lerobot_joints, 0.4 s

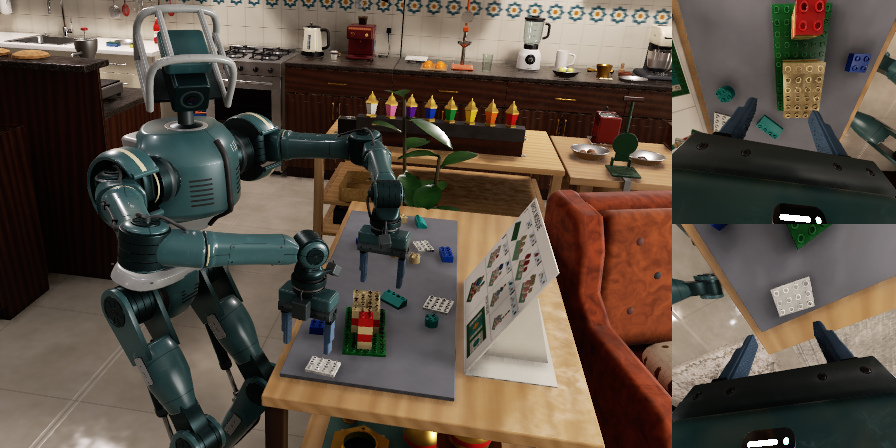R joints 93 36 -100 90 -88 82 -47, 504 -170 88, -1 0 -100, 99 17 -1, 78. L joints 96 21 -97 76 -83 86 -21, 534 85 130, 0 -1 -100, -97 -25 0, 73. Torso joints 373. Base. Camera 1107 -1067 811, -48 79 -39, 85 53 3
{"right_j1.pos": 92.8, "right_j2.pos": 36.2, "right_j3.pos": -99.7, "right_j4.pos": 89.9, "right_j5.pos": -87.5, "right_j6.pos": 82.2, "right_j7.pos": -46.6, "right_grip.pos": 71, "left_j1.pos": 95.7, "left_j2.pos": 20.9, "left_j3.pos": -97.1, "left_j4.pos": 76.5, "left_j5.pos": -83.4, "left_j6.pos": 85.9, "left_j7.pos": -20.8, "left_grip.pos": 66, "t1.pos": 373.2, "forward.pos": 0.0, "left.pos": 0.0, "turn_left.pos": 0.0}

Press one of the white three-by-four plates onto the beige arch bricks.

{"right_j1.pos": 90.2, "right_j2.pos": 29.5, "right_j3.pos": -100.0, "right_j4.pos": 83.6, "right_j5.pos": -88.7, "right_j6.pos": 80.0, "right_j7.pos": -50.0, "right_grip.pos": 71, "left_j1.pos": 97.3, "left_j2.pos": 37.6, "left_j3.pos": -99.5, "left_j4.pos": 88.4, "left_j5.pos": -83.9, "left_j6.pos": 85.2, "left_j7.pos": -38.7, "left_grip.pos": 71, "t1.pos": 371.1, "forward.pos": 0.0, "left.pos": 0.0, "turn_left.pos": 0.0}
